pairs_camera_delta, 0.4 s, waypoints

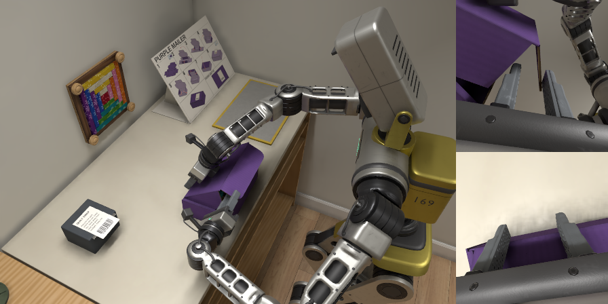R -113 85 1256, -43 50 75, 42 -63 66, 60. L 12 131 1119, 41 -64 66, 60 -36 -72, 29. Base. Camera 1010, 0 -72 -69

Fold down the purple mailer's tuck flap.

R: position x=+0 y=+1 z=+1 | L: position x=+0 y=+1 z=-38 rotation rx=-3.7 ry=-1.1 rz=-2.2 grip=-5 | base forward=+0 left=+0 turn_left=+0.0
